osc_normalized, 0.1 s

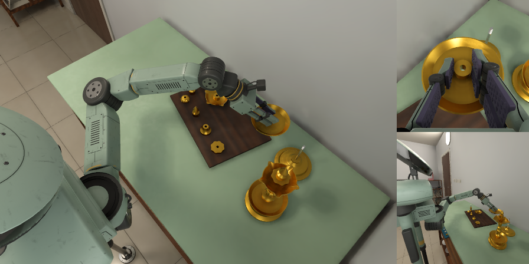R 772 -80 184, 49 -59 -64, -77 -64 0, 25. Base. Camera 278 -312 901, 34 40 -85, 75 -66 -1

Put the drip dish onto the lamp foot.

[0.006, -0.033, 0.001, 0.000, 0.000, 0.000, 0.98, 0.000, 0.000, 0.000]
